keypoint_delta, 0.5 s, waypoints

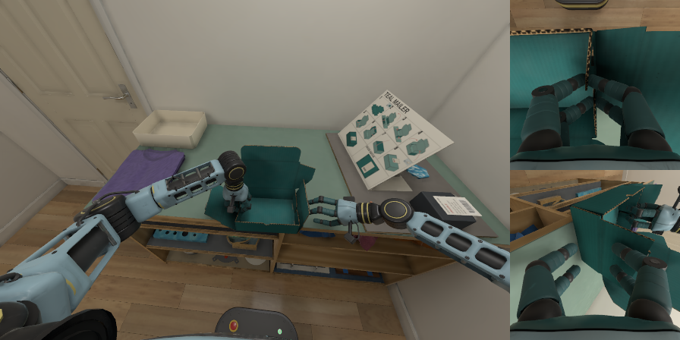R 205 527 298, -75 56 35, -58 -81 5, 46, tips 19 -31 131, 19 30 131, -19 30 131, -19 -31 131. L -65 566 343, 1 100 1, -99 1 10, 0, tips 19 -4 123, 19 -17 128, -19 -7 126, -19 6 125. Base. Camera 615, 0 73 69, 100 0 0

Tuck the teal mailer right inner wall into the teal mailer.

R430485551542539445512554448t500500500i500501500m500501500r500499500 L500503500499499501499499501t500482484i500520491m500514492r500487493 B499500500
